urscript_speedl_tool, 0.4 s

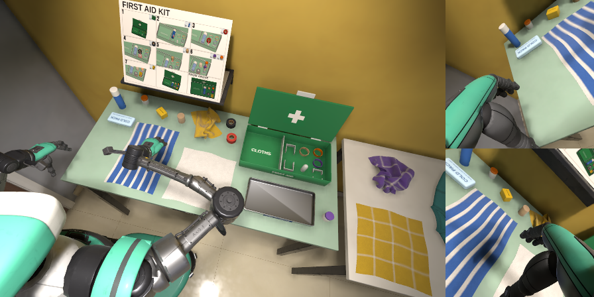R -248 835 420, 0 100 0, 16 0 99, 96, tips 15 -12 123, 21 106 124, 4 106 125, -13 107 122, -28 104 102. L -623 857 397, 0 100 0, -16 0 -99, 96, tips 15 12 123, 21 -106 124, 4 -106 125, -13 -107 122, -28 -104 102. Base. Camera 1019, 5 87 48, 100 -5 0

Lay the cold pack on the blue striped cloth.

speedl(in_tool([0.000, 0.000, 0.000, 0.00, 0.00, 0.00]), a=5) # right
rq_move(0) # right
set_thumb([0.000, 0.000, 0.000]) # right
set_index([0.000, 0.000, 0.000]) # right
set_middle([0.000, 0.000, 0.000]) # right
set_ring([0.000, 0.000, 0.000]) # right
set_little([0.000, 0.000, 0.000]) # right
speedl(in_tool([0.000, 0.000, 0.000, 0.00, 0.00, 0.00]), a=5) # left
rq_move(0) # left
set_thumb([0.000, 0.000, 0.000]) # left
set_index([0.000, 0.000, 0.000]) # left
set_middle([0.000, 0.000, 0.000]) # left
set_ring([0.000, 0.000, 0.000]) # left
set_little([0.000, 0.000, 0.000]) # left
set_base([0.104, 0.154, -0.128])
